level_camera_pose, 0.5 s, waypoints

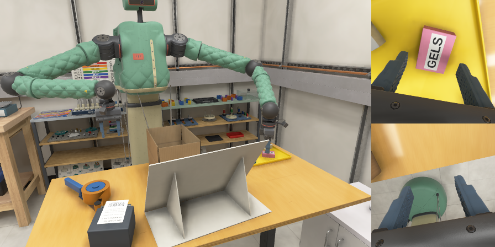R -362 368 1050, 0 100 0, -95 0 -31, 60. L 420 521 1177, -1 100 0, -23 0 -97, 69. Base. Camera 570, -1 30 95, 100 3 0
R409592513500600500405500469060 L605630544499600500477500403069 B500500500

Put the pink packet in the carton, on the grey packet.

R409592513500600499405500469060 L605637544500600500476500403069
